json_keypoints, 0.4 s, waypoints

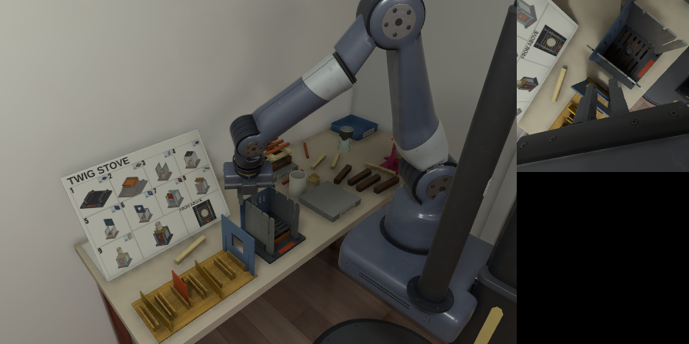R 376 274 186, 26 -17 -95, -58 -81 -2, 20. Base. Camera -210 749 748, 63 -56 -54, -66 -75 -1
{"arm": {"points": [344.6, 294.0, 300.3, 388.0, 290.1, 186.7, 364.4, 257.3, 186.0]}, "base": [0.0, 0.0, 0.000]}

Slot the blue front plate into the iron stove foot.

{"arm": {"points": [310.2, 311.1, 300.0, 349.9, 329.6, 186.5, 344.7, 289.6, 185.4]}}
